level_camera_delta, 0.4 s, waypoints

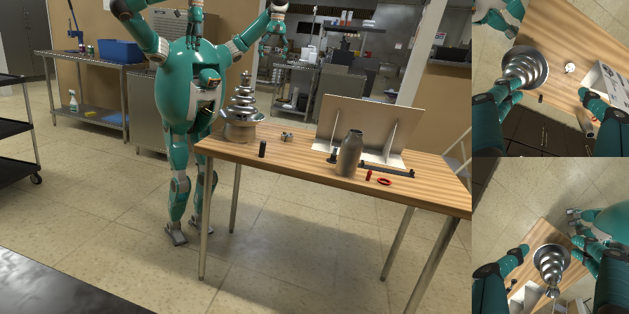R -165 84 1297, 0 100 0, -41 0 91, 66, tips 0 -42 145, 12 40 146, -12 41 147. L 181 94 1452, 1 100 -1, 99 0 12, 88, tips 0 53 145, 12 -52 147, -12 -52 147. Base. Camera 1336, 4 40 92, 99 -10 0

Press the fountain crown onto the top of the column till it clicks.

done
